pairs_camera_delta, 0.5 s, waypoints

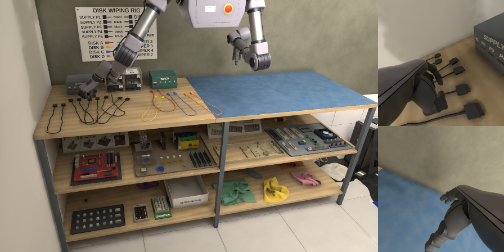R 310 -430 1980, -3 88 48, 5 -47 88, 96, tips 15 -12 123, 26 105 124, 5 106 125, -16 106 122, -40 102 103. L -590 -159 1753, -10 79 61, 89 -20 40, 5, tips 15 -32 108, 22 -61 109, 5 -43 74, -11 -40 66, -27 -37 60. Base. Camera 736, 3 -88 -47

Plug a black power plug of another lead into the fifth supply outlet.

R: position x=+0 y=+0 z=+0 | L: position x=-3 y=-4 z=+19 rotation rx=-0.1 ry=-0.1 rz=+0.0 grip=+1 thumb thumb_x=+0 thumb_y=+1 thumb_z=+0 index index_x=+0 index_y=+0 index_z=+0 middle middle_x=+0 middle_y=+0 middle_z=-1 ring ring_x=+0 ring_y=+0 ring_z=+0 little little_x=+0 little_y=+0 little_z=+0
